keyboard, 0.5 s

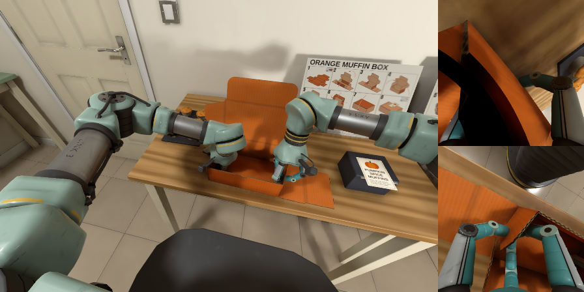R 201 480 340, -5 98 -17, -96 0 29, 1, tips 0 -12 132, 6 4 132, -6 4 131. L 3 513 456, -9 88 47, -94 -23 25, 11, tips 0 23 134, -3 1 128, -11 -9 131. Base. Head 14 44. Camera 522, 0 70 72, 100 0 0

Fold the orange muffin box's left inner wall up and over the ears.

R> f4 w1 x1 L> x11
